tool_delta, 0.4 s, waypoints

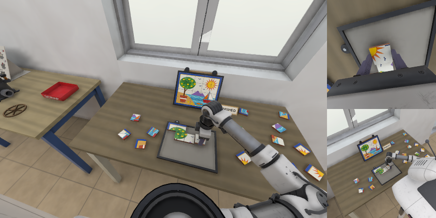R 203 594 365, 1 100 0, -25 1 -97, 54. Base. Camera 634, 0 71 70, 100 0 0

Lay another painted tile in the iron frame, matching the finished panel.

R499500508500500500491 B500500500
